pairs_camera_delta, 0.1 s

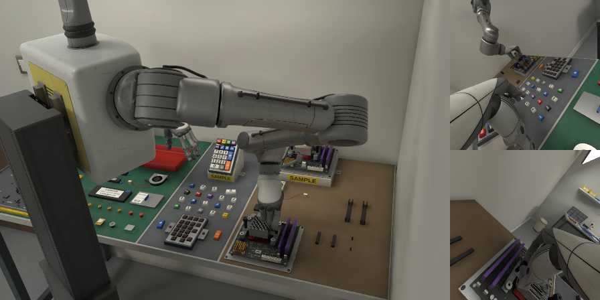R 146 217 1220, 9 89 46, -17 46 -87, 1, tips 18 39 122, 19 63 123, 7 49 68, -11 46 61. L -161 7 1485, 8 86 51, -76 -28 59, 104, tips 9 10 133, 25 -112 135, 7 -113 135, -11 -113 131. Base. Camera 880, -7 -86 -51

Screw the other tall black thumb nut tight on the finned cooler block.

R: position x=+1 y=+0 z=+1 rotation rx=+2.5 ry=+26.9 rz=+16.3 grip=-1 thumb thumb_x=-1 thumb_y=+11 thumb_z=-4 index index_x=+2 index_y=-10 index_z=-4 middle middle_x=+0 middle_y=+0 middle_z=+0 ring ring_x=+0 ring_y=+0 ring_z=+0 | L: position x=+0 y=+0 z=-1 rotation rx=+0.1 ry=+0.0 rz=+0.0 | base forward=+0 left=+0 turn_left=+0.0
